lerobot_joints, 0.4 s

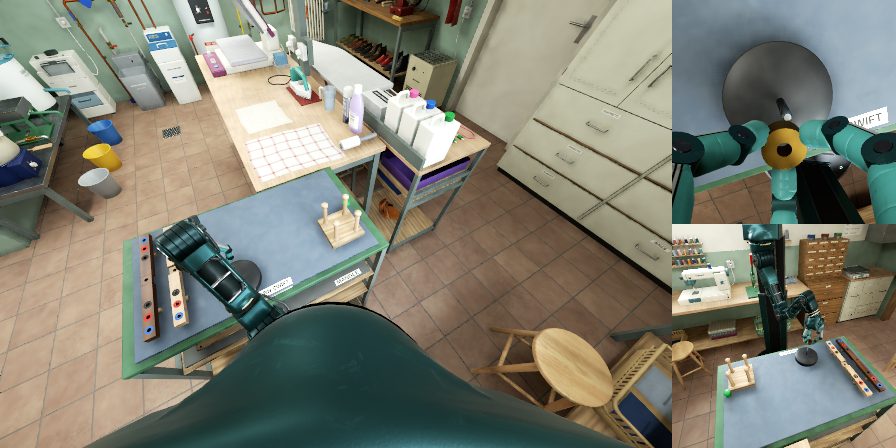R joints -48 25 116 6 -103 157, 385 313 151, 14 -11 -98, -34 -94 5, 25, tips 0 -20 152, 18 11 152, -19 11 151. Torso joints 710. Base. Camera 102 -4 744, 57 -3 -82, -5 -100 0
{"j1.pos": -47.7, "j2.pos": 25.1, "j3.pos": 115.9, "j4.pos": 6.4, "j5.pos": -103.4, "j6.pos": 157.2, "grip.pos": 17, "thumb_x.pos": 0.0, "thumb_y.pos": -20.4, "thumb_z.pos": 152.3, "index_x.pos": 18.2, "index_y.pos": 10.5, "index_z.pos": 152.1, "middle_x.pos": -18.7, "middle_y.pos": 10.8, "middle_z.pos": 151.5, "t1.pos": 709.9, "forward.pos": 0.0, "left.pos": 0.0, "turn_left.pos": 0.0}

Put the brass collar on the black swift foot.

{"j1.pos": -46.8, "j2.pos": 23.6, "j3.pos": 118.3, "j4.pos": 6.8, "j5.pos": -104.9, "j6.pos": 156.8, "grip.pos": 7, "thumb_x.pos": 0.0, "thumb_y.pos": -6.7, "thumb_z.pos": 146.4, "index_x.pos": 3.3, "index_y.pos": 0.6, "index_z.pos": 144.2, "middle_x.pos": -5.0, "middle_y.pos": 2.0, "middle_z.pos": 144.6, "t1.pos": 709.9, "forward.pos": 0.1, "left.pos": 0.0, "turn_left.pos": 0.0}
